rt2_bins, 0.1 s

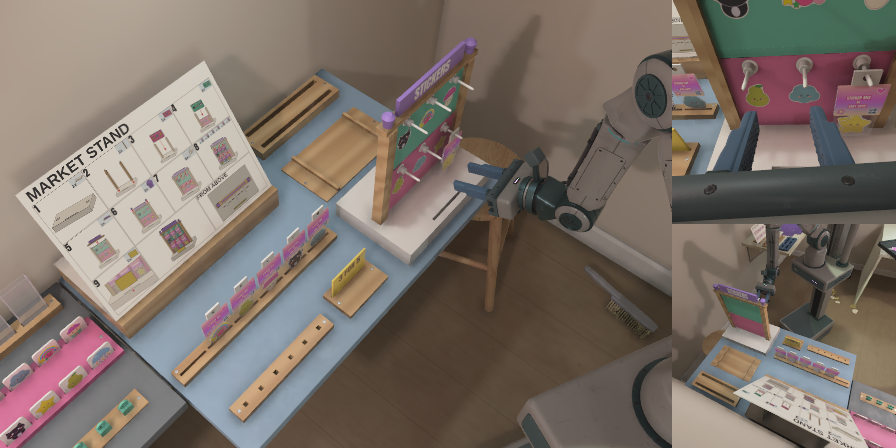R 594 81 181, 81 48 -34, 51 -86 1, 43. Base. Camera -56 643 1218, 52 -23 -83, -40 -92 1

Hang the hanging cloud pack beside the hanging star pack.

0 122 144 128 128 128 130 154 128 128 128
